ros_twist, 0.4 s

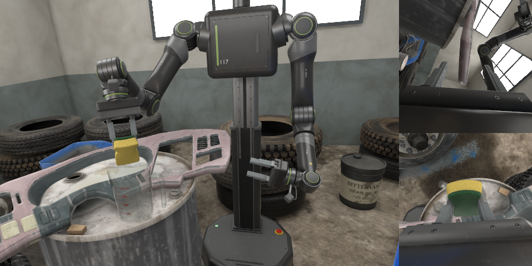R 640 -279 1098, 31 21 -93, 58 -82 2, 44. L 349 51 892, -3 -98 21, 42 18 89, 70. Camera 1241 94 1343, -92 -24 -32, -23 97 -7

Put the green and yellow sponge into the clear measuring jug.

right_twist: {linear: {x: 0.014, y: 0.012, z: -0.107}, angular: {x: 0.02, y: 0.01, z: -0.07}}
right_gripper: {position: 0.042}
left_twist: {linear: {x: -0.001, y: 0.000, z: 0.000}, angular: {x: 0.00, y: 0.00, z: 0.00}}
left_gripper: {position: 0.070}
